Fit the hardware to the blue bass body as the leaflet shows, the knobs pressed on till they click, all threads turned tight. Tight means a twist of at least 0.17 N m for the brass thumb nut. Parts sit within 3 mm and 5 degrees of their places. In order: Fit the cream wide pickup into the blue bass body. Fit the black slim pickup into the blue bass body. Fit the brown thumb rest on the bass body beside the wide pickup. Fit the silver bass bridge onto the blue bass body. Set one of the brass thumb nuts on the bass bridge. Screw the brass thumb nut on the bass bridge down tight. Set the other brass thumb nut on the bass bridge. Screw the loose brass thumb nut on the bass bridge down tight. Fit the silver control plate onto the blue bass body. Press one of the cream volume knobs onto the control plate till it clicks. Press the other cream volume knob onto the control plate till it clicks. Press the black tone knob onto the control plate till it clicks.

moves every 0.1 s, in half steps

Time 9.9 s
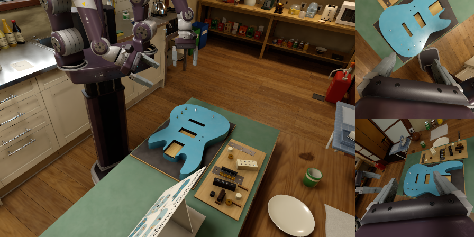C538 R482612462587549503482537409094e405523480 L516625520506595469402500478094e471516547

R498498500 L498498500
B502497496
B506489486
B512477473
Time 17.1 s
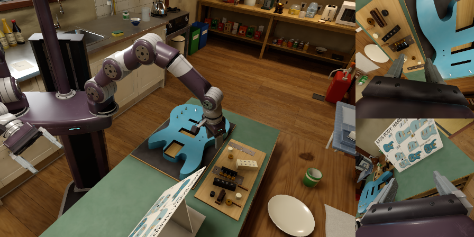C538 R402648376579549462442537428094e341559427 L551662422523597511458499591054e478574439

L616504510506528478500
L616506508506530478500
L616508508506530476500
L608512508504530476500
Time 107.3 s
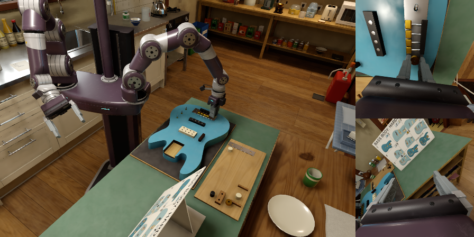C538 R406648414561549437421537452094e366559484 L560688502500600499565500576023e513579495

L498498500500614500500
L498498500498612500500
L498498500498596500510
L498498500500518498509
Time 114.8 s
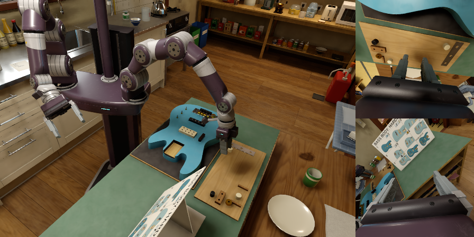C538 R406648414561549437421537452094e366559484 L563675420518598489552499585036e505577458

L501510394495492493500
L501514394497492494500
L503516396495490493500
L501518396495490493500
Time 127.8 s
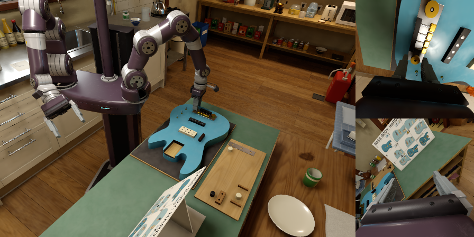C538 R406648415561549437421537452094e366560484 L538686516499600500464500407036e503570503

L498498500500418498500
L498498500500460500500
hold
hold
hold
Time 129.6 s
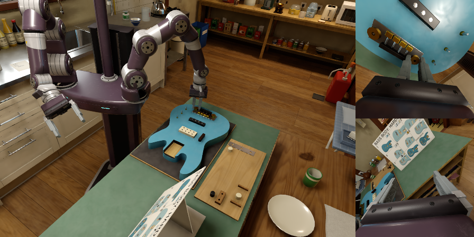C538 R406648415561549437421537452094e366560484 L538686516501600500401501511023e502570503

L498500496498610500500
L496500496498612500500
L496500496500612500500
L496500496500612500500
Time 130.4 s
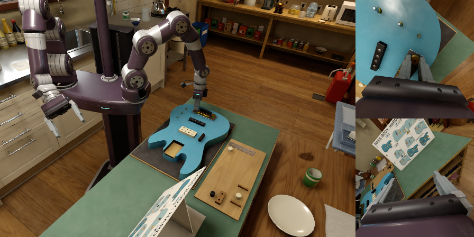C538 R406648415561549437421537452094e366560484 L538687516500600500531501595023e503570504

L496498498498612500500
L496498498498612500500
L496498498500612500500
L496498498500610500500
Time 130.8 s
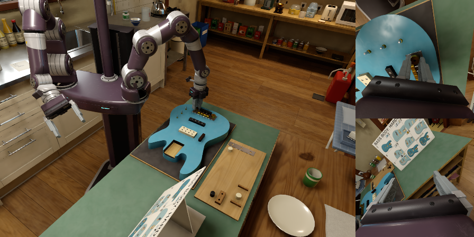C538 R406648415561549437421537452094e366560484 L538687516499600500591501541023e503570503

L496498498498610500500
L496498500498612500500
L496498500500612500500
L498498500500612500500
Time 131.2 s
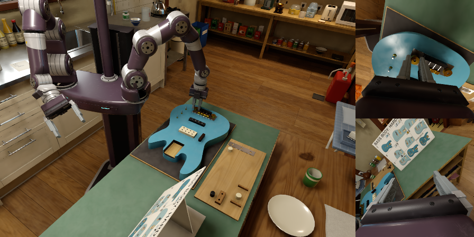C538 R406648414561549437421537452094e366560484 L537687516499600501591501460023e503570503

L498498500498596500510
L498498500498518500509
L498498498500436500500
L498498498502396500500
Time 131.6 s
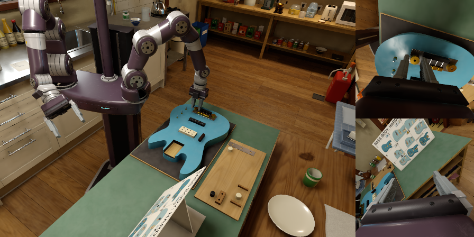C538 R406648415561549437421537452094e366560484 L537687516499600500593501463032e503571503

L498498500502388500500
L498498500502388500500
L498498500500388500500
L498498500500388500500
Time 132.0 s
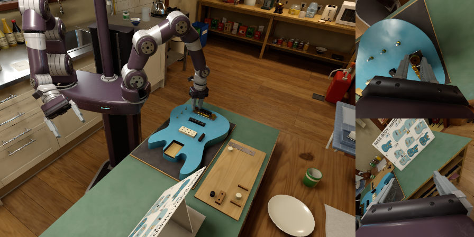C538 R406648414561549437421537452094e366560484 L537687516499600499589501545032e503571503

L498498500500388500500
L498498500502388500500
L498498500502388500500
L498498498500388500500
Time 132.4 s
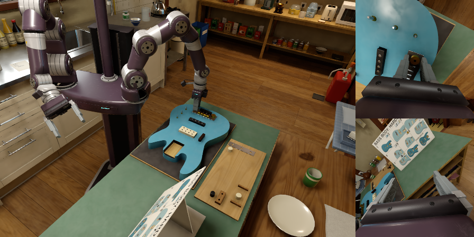C538 R406648415561549437421537452094e366560484 L538687516500600500536500593032e503570503

L496498498500388500500
L496498500500388500500
L498498500500390500500
L498498500500390500500
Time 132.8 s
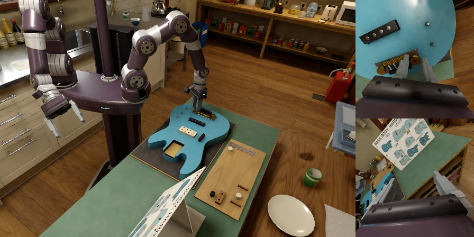C538 R406648415561549437421537452094e366560484 L538687516500600499446501584032e502570504

L498498500500388500500
L498498500500388500500
L498498500500388500500
L498498500500388500500
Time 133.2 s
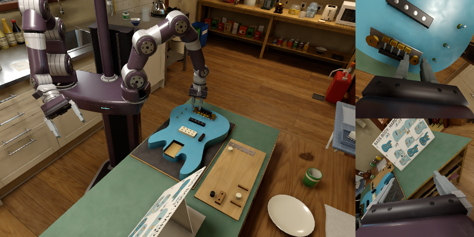C538 R406648415561549437421537452094e366560484 L537687516501600499401501515032e502570503

L498498500502388500500
L498498500502390500500
L498498500500390500500
L498498500500388500500
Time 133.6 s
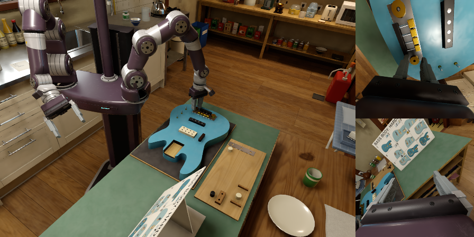C538 R406648414561549437421537452094e366560484 L537687516500600500422500437032e502570503

L498498500500388500500
L498498500502390500500
L498498500502396500500
L498498498500434500500
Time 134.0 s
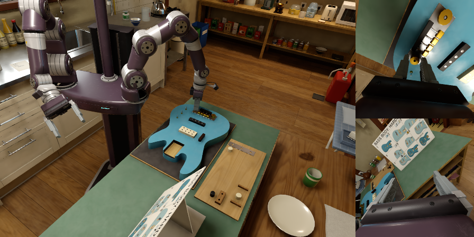C538 R406648415561549437421537452094e366560484 L538687516500600501488501401032e502570503

hold
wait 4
L496498500
hold
hold
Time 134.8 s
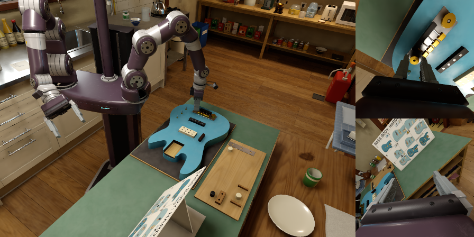C538 R406648415561549437421537452094e366560484 L537687516500600500492500400032e502570503

hold
L498500498500542500485
L498500498500586498500
L496498498500604500500
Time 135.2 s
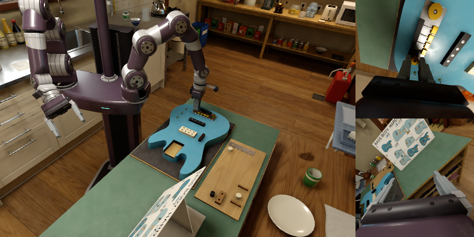C538 R406648415561549437421537452094e366560484 L538687516501600501462501407023e502570503

L494498497500606500500
L494498497498606500500
L494498499498604500500
L496498500500606500500
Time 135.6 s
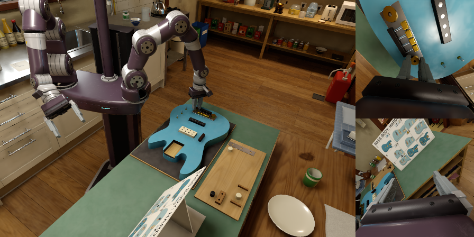C538 R406648415561549437421537452094e366560484 L538687516502600500405501470023e502570503

L496498500500606500500
L496498500500606500500
L496498500500604500500
L496498500500604500500
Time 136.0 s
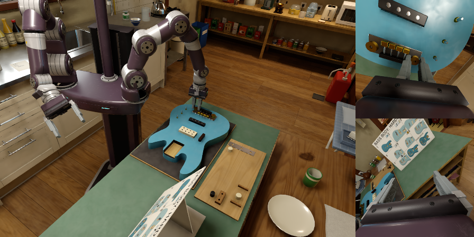C538 R406648415561549437421537452094e366560484 L537687516501600499412501547023e502570503

L498498498500604500500
L498498498500604500500
L498498498500604500500
L498498498500604500500
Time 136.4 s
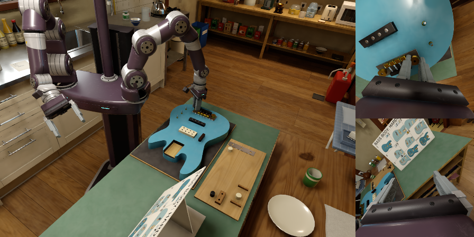C538 R406648415561549437421537452094e366560484 L537687516500600499471501596023e502571503

L498498498498606500500
L498498498498604500500
L498498498500590500510
L498498496500514500509
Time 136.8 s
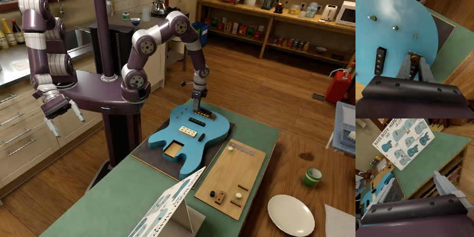C538 R406648415561549437421537452094e366560484 L537687516499600500536501593033e502571503

L498498496500434500500
L498498500500396500500
L498498500500388500500
L498498500500388500500
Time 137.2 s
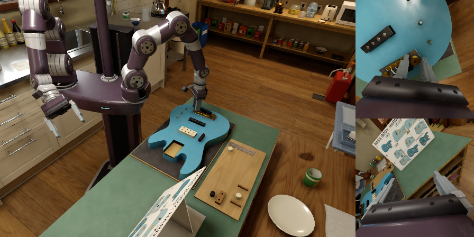C538 R406648415561549437421537452094e366560484 L537687516500600499462501592032e502571503

L498498500502396500500
L498500500502434500500
L498502500500484498485
L498502500498544498500
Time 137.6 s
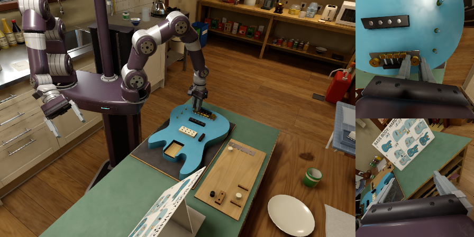C538 R406648414561549437421537452094e366560484 L537687516501600499433501575024e502571503

L498500500498588500500
L498500498500608500500
L498500498500612498500
L498500498500612498500
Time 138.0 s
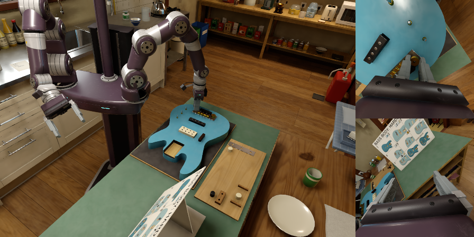C538 R406648415561549437421537452094e366560484 L537687516500600499507501600024e502571504

L498500498500598500510
L498500496500520502507
L498500496500436500500
L500498498500394500500
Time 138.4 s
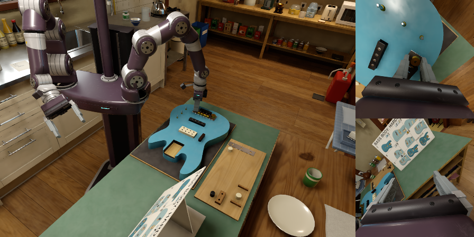C538 R406648414561549437421537452094e366560484 L537688515500600499503501600031e503571503

L498498500500388500500
L498498502500388500500
L498498500500404500486
L498498500500480500500
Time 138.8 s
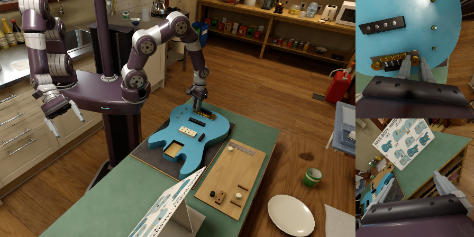C538 R406648415561549437421537452094e366560484 L537688516500600499438501579024e503571504

L498498498500564498500
L498498498500604498500
L498498498500612500500
L498498498500614500500
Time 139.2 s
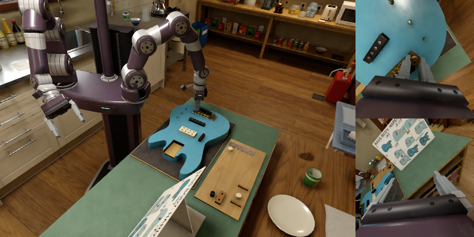C538 R406648415561549437421537452094e366560484 L537688516500600499506501600024e503571503

L498498498498600500510
L498498496498522500507
L498498496500436500500
L498498500502396500500
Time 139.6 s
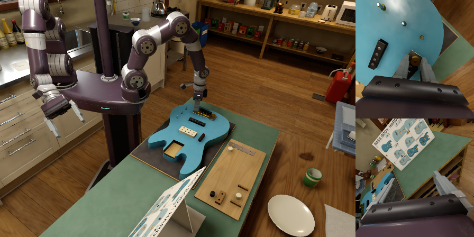C538 R406648414561549437421537452094e366560484 L537688516500600499513501599031e503571503

L498498500500390500500
L498498500500388500500
L498498500500402500486
L498498500500482500500
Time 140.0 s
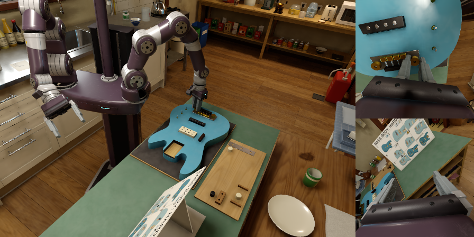C538 R406648415561549437421537452094e366560484 L537688516500600499438501579024e503571504

L498498498500566500500
L498498498500604500500
L498498498498612500493
L498498498498614500500
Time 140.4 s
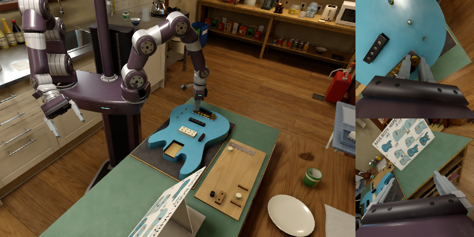C538 R406648415561549437421537452094e366560484 L537688516499600499506501600024e503571504

L498498498498598498510
L498498498500520498507
L496498498500436500500
L496498498500396500500
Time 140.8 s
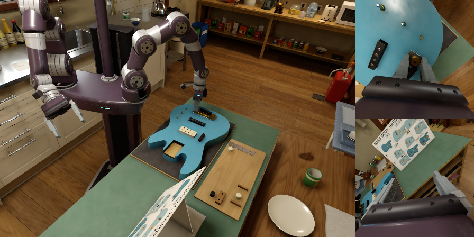C538 R406648414561549437421537452094e366560484 L537688516500600499503501600031e503571503

L498498500500388500500
L498498500500388500500
L498498500500404500486
L498498500500482500500
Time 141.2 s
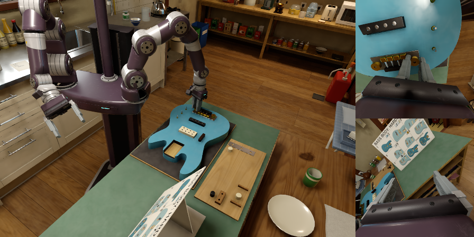C538 R406648415561549437421537452094e366560484 L537688516500600499437501578024e502571503

L498498500500564500500
L498498500500604500500
L498498498498612500500
L498498498498612500500
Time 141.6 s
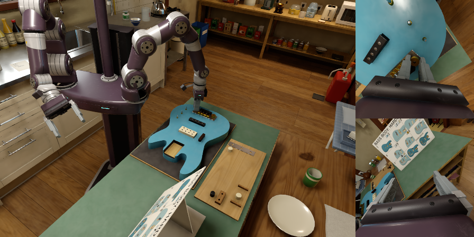C538 R406648415561549437421537452094e366560484 L537688516500600499496501600024e503571504

L498498498498604500500
L498498496500566500500
L498498496
hold
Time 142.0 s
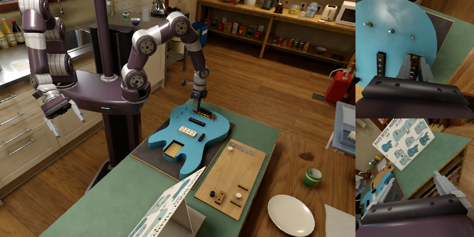C538 R406648415561549437421537452094e366560484 L537688516499600500545501589024e503571503

L498498496498500498500
hold
hold
L498498498500500500504
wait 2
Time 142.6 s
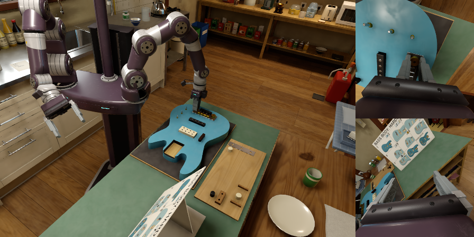C538 R406648415561549437421537452094e366560484 L537688516499600499546501589024e503571504

hold
L498498496500452500510
L498498496500404500507
L498498498500388500500
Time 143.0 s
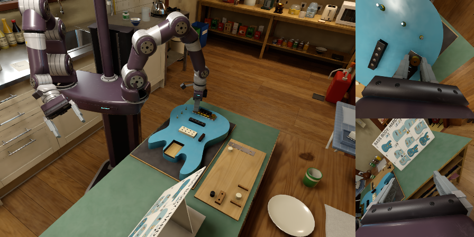C538 R406648414561549437421537452094e366560484 L537688516500600499502501600031e503571503

L498498500500388500500
L498498500500388500500
L498498500500404500486
L498498498500482500500
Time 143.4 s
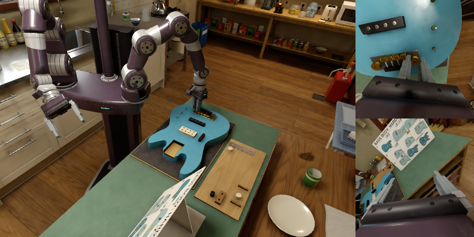C538 R406648414561549437421537452094e366560484 L537688516500600499437501578023e502571504

L498498498500564500500
L498498498500604500500
L498498498500614500500
L498498498498614500500
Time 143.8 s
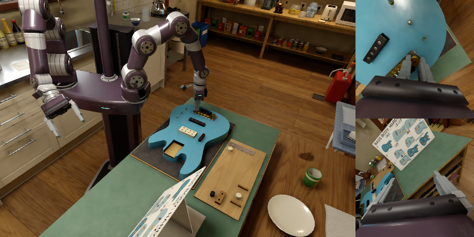C538 R406648415561549437421537452094e366560484 L537688516499600499506501600023e503571503

L498498498498598500510
L498498498500522500509
L498498496500438500500
L498498498500396500500
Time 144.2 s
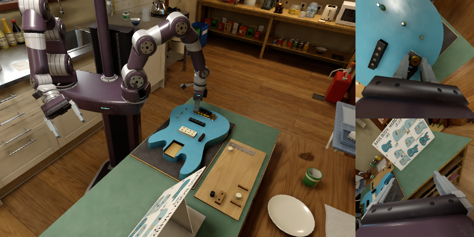C538 R406648414561549437421537452094e366560484 L537688516499600499513501599032e503571503

L498498500500388500500
L498498500502388500500
L498498500502404500485
L498498500500482498500
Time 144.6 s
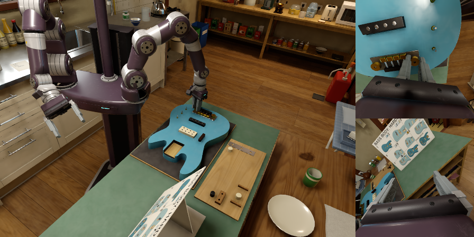C538 R406648415561549437421537452094e366560484 L537688516500600500437500578023e503571503

L498498500498564498500
L498498500498604500500
L498498498500612500500
L498498498500612500500
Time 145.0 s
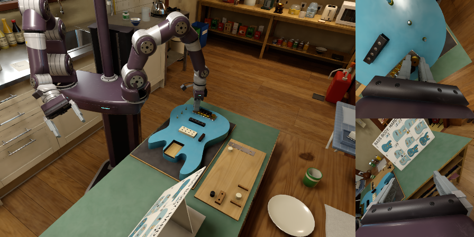C538 R406648415561549437421537452094e366560484 L537688516500600499507501600023e502571504

L498498498500596500510
L498496496500520500509
L498496498500436498500
L498498500500396498500
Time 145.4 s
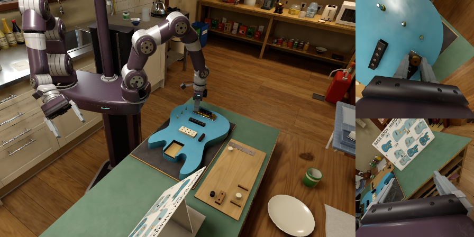C538 R406648414561549437421537452094e366560484 L537687516500600499503501600032e502571503

L498498500500388500500
L498498500500388500500
L498498500500402500485
L498498500500480500500
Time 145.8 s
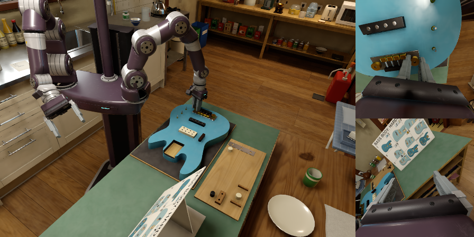C538 R406648414561549437421537452094e366560484 L537687516500600499437501577023e502571503

L498498500500564500500
L498498500500606500500
L498498500500614500500
L498498498498612500500
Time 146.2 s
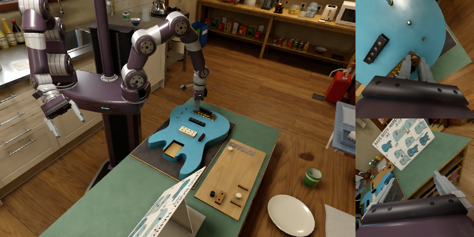C538 R406648415561549437421537452094e366560484 L537687516500600499507501600023e502571503

L498498498498596500510
L498498496500518500509
L498498496500436500500
L498498498500396500500
